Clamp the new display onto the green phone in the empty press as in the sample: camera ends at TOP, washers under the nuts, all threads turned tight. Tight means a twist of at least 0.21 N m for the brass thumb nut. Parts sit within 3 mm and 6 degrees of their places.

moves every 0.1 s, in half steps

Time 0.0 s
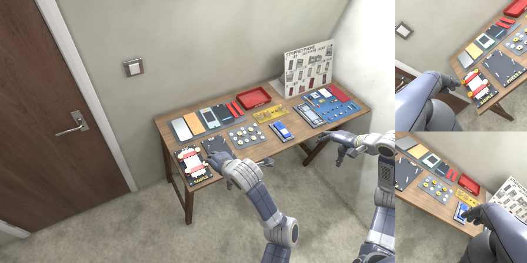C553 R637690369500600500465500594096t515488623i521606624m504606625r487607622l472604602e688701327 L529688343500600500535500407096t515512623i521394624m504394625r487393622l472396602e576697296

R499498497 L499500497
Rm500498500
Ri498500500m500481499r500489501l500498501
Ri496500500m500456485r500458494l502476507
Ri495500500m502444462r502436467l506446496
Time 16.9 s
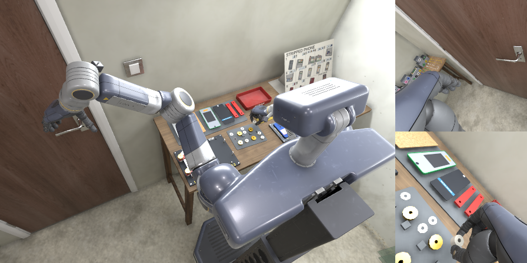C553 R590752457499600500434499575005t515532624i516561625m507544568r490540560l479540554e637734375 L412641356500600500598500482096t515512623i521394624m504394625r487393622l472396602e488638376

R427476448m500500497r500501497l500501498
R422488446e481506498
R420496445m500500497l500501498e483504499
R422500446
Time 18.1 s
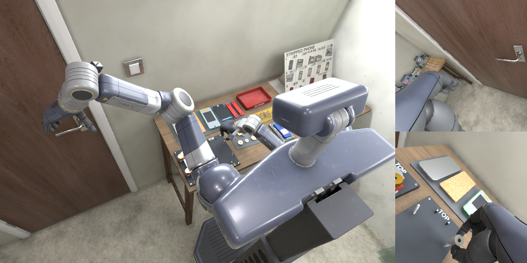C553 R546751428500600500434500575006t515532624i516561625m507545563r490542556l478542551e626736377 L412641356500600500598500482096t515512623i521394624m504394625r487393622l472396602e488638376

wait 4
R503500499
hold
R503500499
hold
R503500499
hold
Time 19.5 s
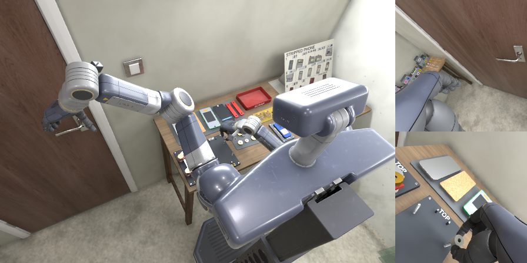C553 R546751428500600501434499575006t515532624i516561625m507545563r490542556l478542551e626736376 L412641356500600500598500482096t515512623i521394624m504394625r487393622l472396602e488638376

R503512499e502500490
R503518499e501502483
R503524499e498506477
R501526498e495506473
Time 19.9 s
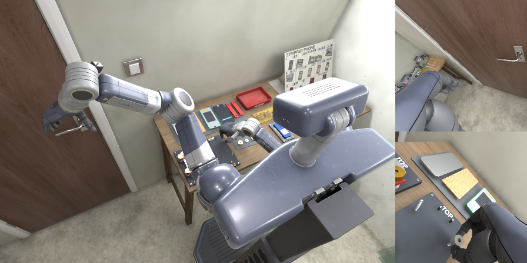C553 R546756428500600501434499575006t515532624i516561625m507545563r490542556l478542551e625737372 L412641356500600500598500482096t515512623i521394624m504394625r487393622l472396602e488638376

R503526499e494506471
R504526500e494504471
R503520499e495504478
R503510499e497502488
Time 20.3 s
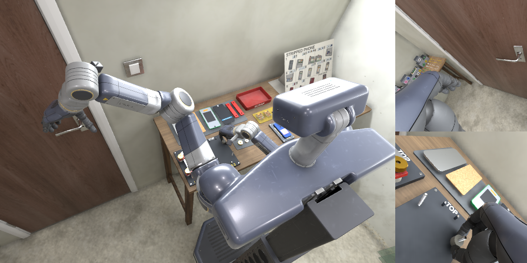C553 R546761428500600501434499575006t516532624i516561625m507545563r490542556l478542551e624738366 L412641356500600500598500482096t515512623i521394624m504394625r487393622l472396602e488638376

R503504499e500502496
R503502499e501500498
Re502500501
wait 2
Rt500505499i501495499
Rt500499500i500499500
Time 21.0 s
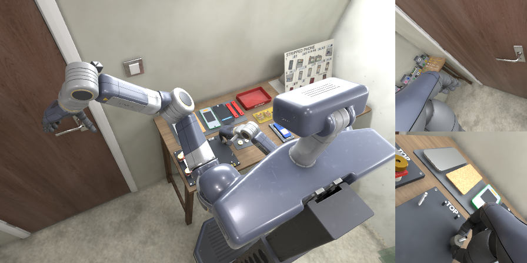C553 R546761428500600501434499575006t516532624i516561625m507545563r490542556l478542551e623738365 L412641356500600500598500482096t515512623i521394624m504394625r487393622l472396602e488638376

Rt500498500i500502500
Rt500498500i500502500
hold
hold
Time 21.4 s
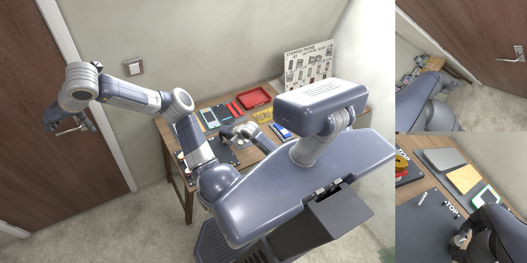C553 R546761428500600501434499575009t516530624i516562625m507545563r490542556l478542551e623738365 L412641356500600500598500482096t515512623i521394624m504394625r487393622l472396602e488638376

R503498499t500497500i500503500
R503494499t500496500i500504500
R505482498t500497500m500500501r500500501l500500501
R510464498i499503500m500499505r500500503l500499504e514496531
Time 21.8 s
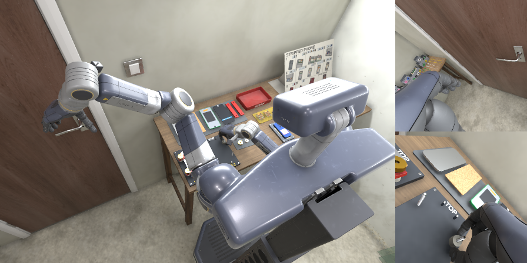C553 R547760428500600501434499575013t516527624i516565625m507545563r490542556l478542551e624738366 L412641356500600500598500482096t515512623i521394624m504394625r487393622l472396602e488638376

R526450501502494501500t499499500m500499506r500499504l500499503e517496526
R554446503499484502500t499499501m500500506r500499507l501498505 L504498497
R581460507497476501500t499498501i500501501m500500502l501500503
R593480508498468499500m500500502r500499505l500500503
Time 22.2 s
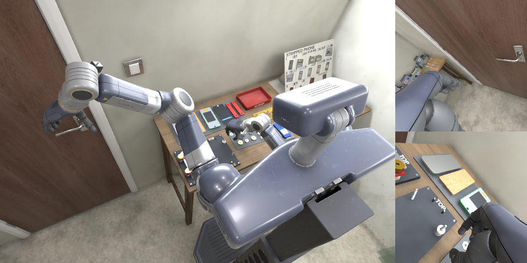C553 R558749429499600501426499568016t515525624i515568625m507544569r490541563l478540556e625738365 L412641356500600500598500482096t515512623i521394624m504394625r487393622l472396602e488638376

R595498509498464499500m500500502r500500502l500500502
R592514510499464497500r500500502
R576528507501468498500m499500502
R547536502500474500500m499500502l501500501
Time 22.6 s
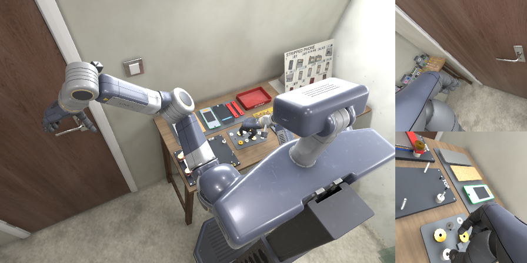C553 R577752432499600501412499547017t515524625i515569626m507544571r490540566l478540558e622738359 L412641356500600500598500482096t515512623i521394624m504394625r487393622l472396602e488638376

R522530499498484499500m500500502
R509514500m500500502
Rm500500502l500499501
hold
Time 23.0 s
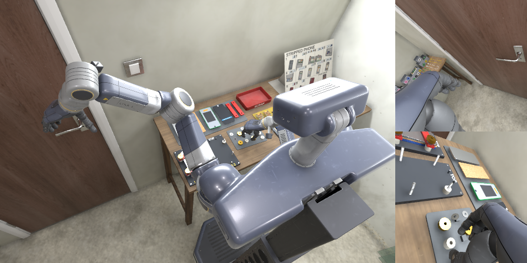C553 R579756432500600500408500540017t515524625i515569626m506544573r490541566l479540559e621739358 L412641356500600500598500482096t515512623i521394624m504394625r487393622l472396602e488638376

hold
R501508498503498499500
R499518497
R499520497
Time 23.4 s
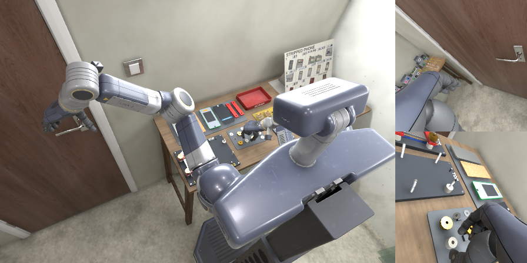C553 R579758432500600501408500540017t515524625i515569626m506543574r490541566l478539560e618739357 L412641356500600500598500482096t515512623i521394624m504394625r487393622l472396602e488638376

R500520496
R502520496
R503516499
R503508499
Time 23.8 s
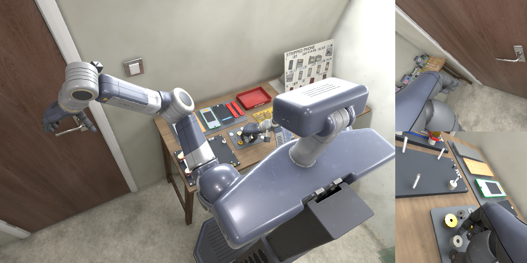C553 R579762432500600501408500539017t515524625i515569626m506543574r490540566l478539560e613738354 L412641356500600500598500482096t515512623i521394624m504394625r487393622l472396602e488638376

R503504499t500505500i500494500
Rt500506500i500493500
R502500501t500506500i500492500
Rt500505500
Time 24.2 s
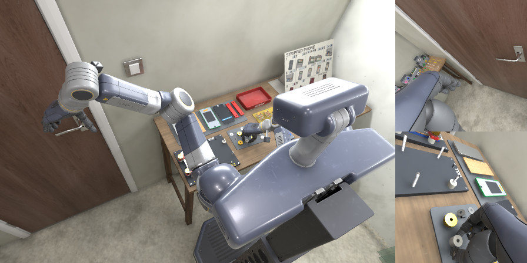C553 R579762432500600501408500539008t515530625i515562626m506544574r490541566l478539560e613738354 L412641356500600500598500482096t515512623i521394624m504394625r487393622l472396602e488638376

Rt500501499i500496499
Rt500505499i501493498r500500499l501500499
Rt501509497i502489496m500500497r500500497l501500497
Rt501512496i502488496
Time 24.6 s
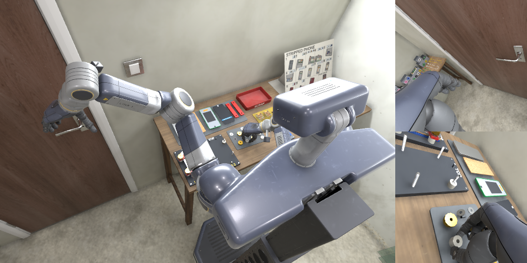C553 R579762432500600501408500539006t515530624i516559625m506544573r490540564l479539558e614738354 L412641356500600500598500482096t515512623i521394624m504394625r487393622l472396602e488638376

Rm500500497r500500497
R504494497t501513497m500500497r500500497l501501497
R502484496m500500497
R498470495m500500497r500500497
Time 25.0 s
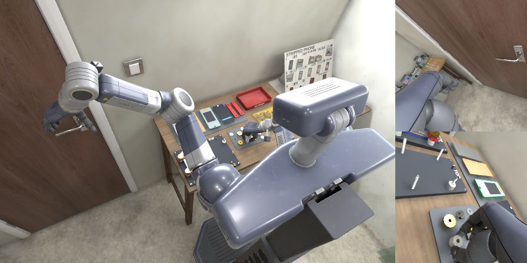C553 R579761432500600501408500540006t515531624i516559625m506544569r490540561l479540555e615739355 L412641356500600500598500482096t515512623i521394624m504394625r487393622l472396602e488638376

R494458490500496500500t502512497m500500497r500501497l500500498
R480452477500492500500
R464452459500490500500m500500497r500501497l500500498
R451462444499488502500
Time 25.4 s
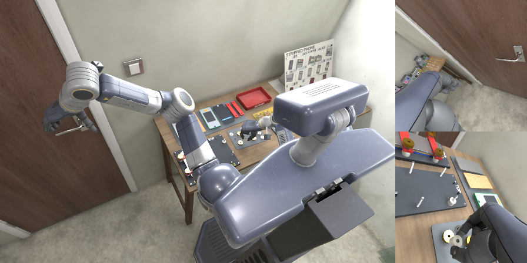C553 R574751427501600501406500535006t515531624i516559625m506544567r490541558l479540553e621739359 L412641356500600500598500482096t515512623i521394624m504394625r487393622l472396602e488638376

R441480437499488502500t501512496m500500497r500501498l500501498
R439494436498490499500
R443500438498490499500
R454506447500490500500m500501499r499501499l500501499
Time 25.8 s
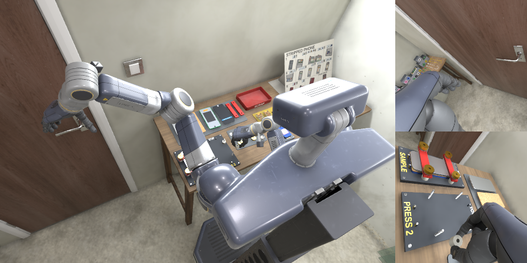C553 R560749412500600500403500526006t515531624i516560625m506544564r490542557l478541551e611738350 L412641356500600500598500482096t515512623i521394624m504394625r487393622l472396602e488638376

R469510463500492500500
R482510476e474490470
hold
hold
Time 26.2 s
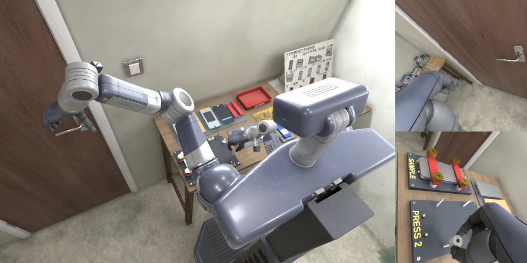C553 R556750408501600500403501523006t515531624i516560625m506545563r489543556l478542551e605736343 L412641356500600500598500482096t515512623i521394624m504394625r487393622l472396602e488638376

hold
hold
R503500499501500503500
hold
R501504498
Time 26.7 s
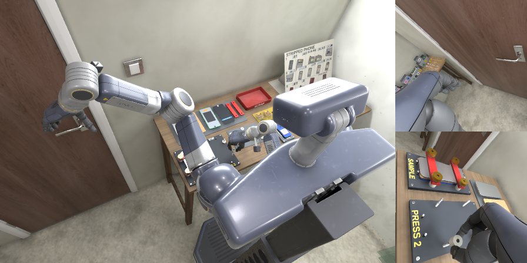C553 R556750408500600500403500524006t515531624i516560625m506545563r489543556l478542551e604736342 L412641356500600500598500482096t515512623i521394624m504394625r487393622l472396602e488638376

R501510498
R503516499
R503520499
R503524499
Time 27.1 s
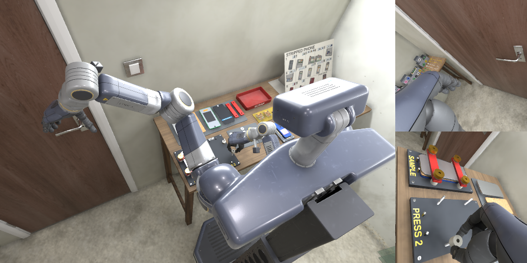C553 R556754408499600500403499524006t515531624i516560625m506545563r489543556l478542551e602735339 L412641356500600500598500482096t515512623i521394624m504394625r487393622l472396602e488638376

R503528499
R503526499
R503522499
R503514499
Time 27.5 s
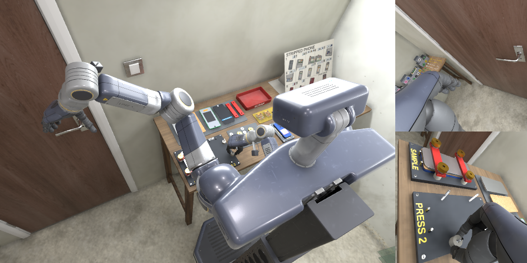C553 R556760408500600500403500523006t515531624i516560625m506545563r489543556l478542551e601733336 L412641356500600500598500482096t515512623i521394624m504394625r487393622l472396602e488638376

R503508499
hold
hold
hold
Rt500506499i501494499
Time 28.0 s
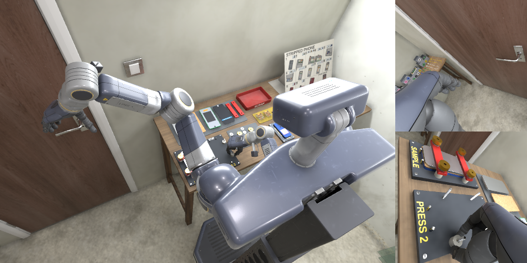C553 R556761408500600500403500524006t515531624i516560625m506545563r489543556l478542551e601733335 L412641356500600500598500482096t515512623i521394624m504394625r487393622l472396602e488638376

Rt501500500i500499500
Rt500498500i500501500
Rt500497500i500502500
Rt500497500i500504500
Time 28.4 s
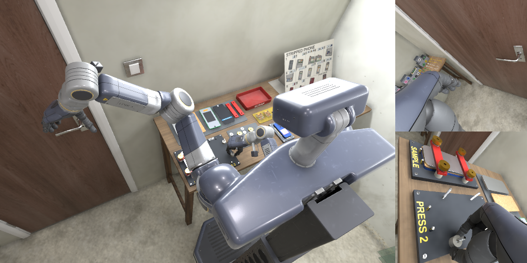C553 R556761408500600500403500524009t516529624i516561626m506545563r489543556l478542551e601733335 L412641356500600500598500482096t515512623i521394624m504394625r487393622l472396602e488638376

hold
Rt500499500i500504500m500499503r500499502l500499502
Rm500498504r500499504l500499503
Ri499502499m500499508r501497505l501498506
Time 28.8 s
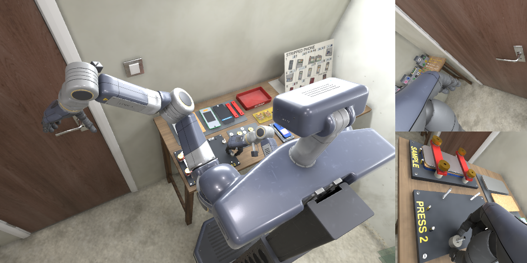C553 R556761408500600500403500524013t516527624i516566626m506544565r490542558l478541552e601733335 L412641356500600500598500482096t515512623i521394624m504394625r487393622l472396602e488638376

Rr500499506l501500504
R503498499t499498500i499502500r500500504l501500502
R503494499i500502500m500500502r500500504l500500502
R504482500m500500502r500500502
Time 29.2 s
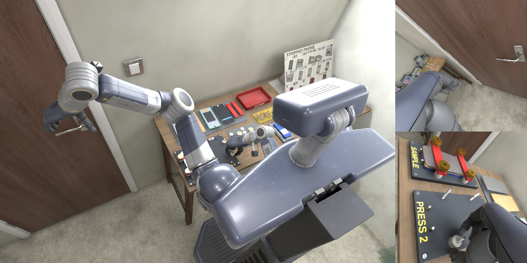C553 R556760408500600500403500524015t515526624i515568626m507544571r490541563l478540556e601733336 L412641356500600500598500482096t515512623i521394624m504394625r487393622l472396602e488638376

R505468503502498501500m500500502r500500502e508510521
R522466515500496500500m500500502r500500502l500500502e520518542
R547478537500492500500
R566490553500488500500r500500501
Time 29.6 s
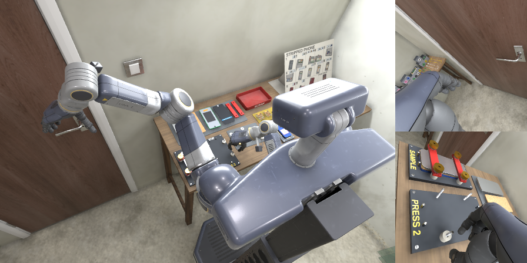C553 R561754413500600501402500520016t515525624i515569625m507543574r490540566l478540559e606737345 L412641355500600500598500482096t515512623i521394624m504394625r487393622l472396602e488638376

R576498560500488500500l501499501
R577500563497488501500
R577498563499488502500
R575498562500488500500
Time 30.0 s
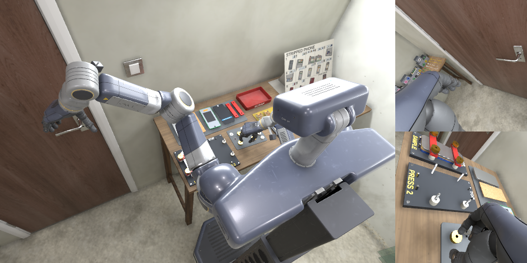C553 R577754427500600500401500511016t515525624i515569625m507543574r490540566l479539560e627738364 L412641356500600500598500482096t515512623i521394624m504394625r487393622l472396602e488638376

R573500561500488500500e575476566
R571502560500488500500e567472560
R570502557500488500500
R559504548500490500500
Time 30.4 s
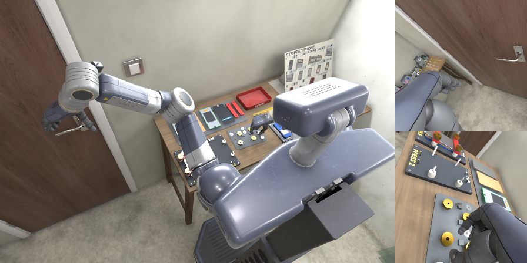C553 R591754439500600499400500502016t515525624i515569625m507543574r490540566l479539560e641732377 L412641356500600500598500482096t515512623i521394624m504394625r487393622l472396602e488638376

R544508534502494501500
R525508518503496499500
R510504507501498498500
hold
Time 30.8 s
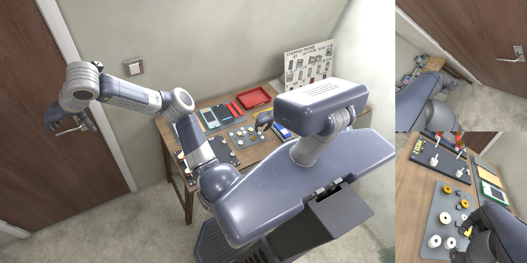C553 R600756446500600500400500498016t515525624i515569625m507543574r490540566l479539560e644730381 L412641356500600500598500482096t515512623i521394624m504394625r487393622l472396602e488638376

hold
hold
hold
R499500497
R497500496
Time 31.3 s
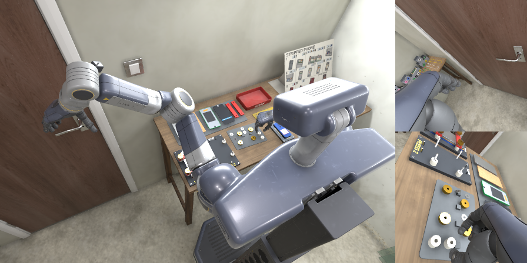C553 R600756446500600500400500498016t515525624i515569625m507543574r490540566l479539560e644730381 L412641356500600500598500482096t515512623i521394624m504394625r487393622l472396602e488638376

hold
hold
hold
R502508496
R502516496
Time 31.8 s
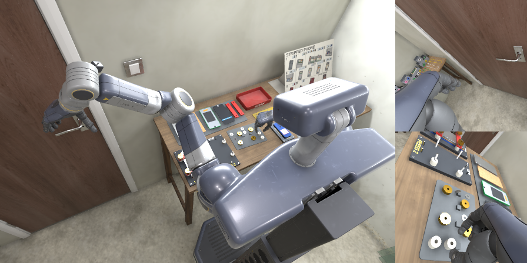C553 R599757445500600500400500498016t515525624i515569625m507543574r490540566l479539560e644730380 L412641356500600500598500482096t515512623i521394624m504394625r487393622l472396602e488638376

R501520498
R501520498
R501518498
R501514498
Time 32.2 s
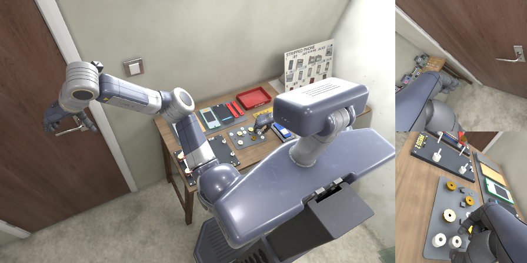C553 R599761445500600500400500497016t515525624i515569625m507543574r490540566l479539560e643731379 L412641356500600500598500482096t515512623i521394624m504394625r487393622l472396602e488638376

R501508498
R501504498t500504500i500496500
Rt500505500
R500498500i500496500
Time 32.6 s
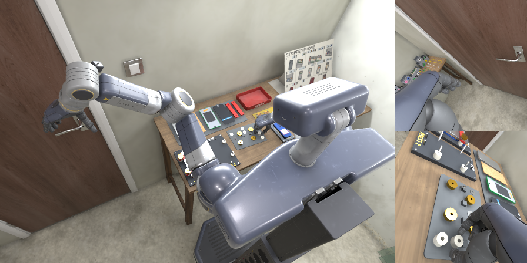C553 R599762445500600500400500498012t515528624i515566625m507543574r490540566l479539560e642731379 L412641356500600500598500482096t515512623i521394624m504394625r487393622l472396602e488638376

Rt500504500i500495500
Rt500504500
R501500498t500504500i500495500
Rt500503499i500497499r500500499
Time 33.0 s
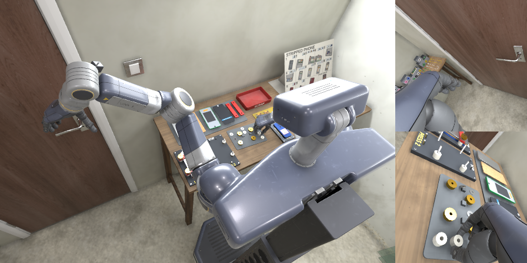C553 R599762446500600500400500498007t515531625i515563626m507543574r490540566l479539560e642731379 L412641356500600500598500482096t515512623i521394624m504394625r487393622l472396602e488638376

R501498498t501507497i501493497m500500497r500500497l500500498
R501486498i501493497l501500497
R497470496t501510498i501491498m500500497r500500497
R482454491m500500497r500500497l501501497
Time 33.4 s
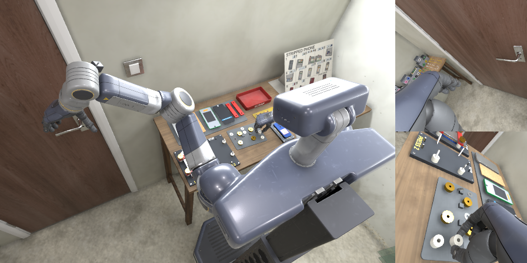C553 R598758445500600500400500498006t515532624i515562625m507544571r490540563l479539557e643731380 L412641356500600500598500482096t515512623i521394624m504394625r487393622l472396602e488638376

R461442484t501506499i501495499m500500497r500500497
R438448473t500505499m500500497r500500497l500500498e497496516
R415464464m500500497r500501498l500501498e489500515
R405482462
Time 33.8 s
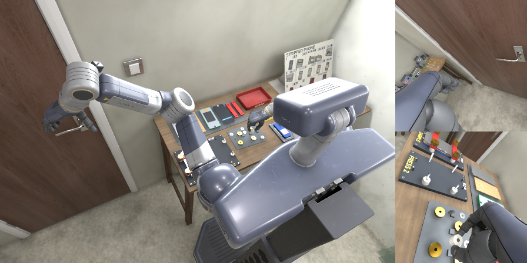C553 R583748439500600500400500497006t515532624i516562625m507544567r490541560l479540554e642730383 L412641356500600500598500482096t515512623i521394624m504394625r487393622l472396602e488638376

R402494460
R402498460
R402498460
R404500459
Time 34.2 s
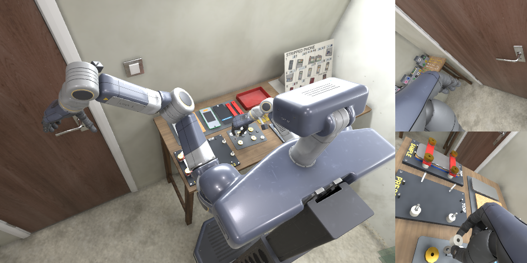C553 R560748431501600500400501497006t515532624i516562625m507544566r490541560l479541554e635731386 L412641356500600500598500482096t515512623i521394624m504394625r487393622l472396602e488638376

R404500459
R403500461t501507498i501493498r500501499e471490539
R403500461t501506498i500494498e468486545
R405500462t502507498i501493498
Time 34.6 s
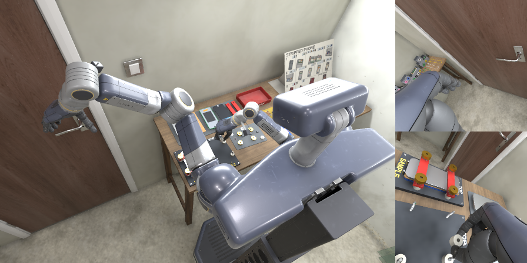C553 R539748422501600500400501497006t515532624i515562625m507544566r490542559l479541554e628730394 L412641356500600500598500482096t515512623i521394624m504394625r487393622l472396602e488638376

R411502465t501509498i501492498m500501499r499501499l500500499
R431508472t501510498i501491498m500501498r499501498l500501498
R456510481t501511497i502490497
R479506492t501509497m500500498r500501498
